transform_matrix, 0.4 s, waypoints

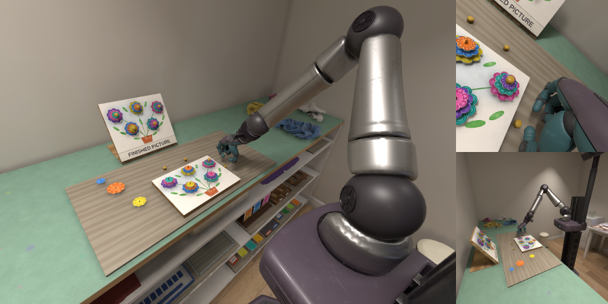R 562 -13 49, 0 0 -100, 97 23 0, 12, tips 17 27 106, 17 66 108, 7 43 74, -10 41 66, -22 40 59. Base. Camera -3 366 542, 69 -47 -56, -51 -86 9
matrix: -0.226 0.974 -0.001 0.562 0.974 0.226 0.000 -0.013 0.000 -0.001 -1.000 0.049; gripper: 0.012; thumb: 0.017 0.027 0.106; index: 0.017 0.066 0.108; middle: 0.007 0.043 0.074; ring: -0.010 0.041 0.066; little: -0.022 0.040 0.059
base: 0.000 0.000 0.000

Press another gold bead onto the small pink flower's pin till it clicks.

matrix: -0.226 0.974 -0.001 0.561 0.974 0.226 0.000 -0.012 0.000 -0.001 -1.000 0.041; gripper: 0.013; index: 0.017 0.067 0.108; middle: 0.007 0.043 0.075; little: -0.021 0.039 0.059
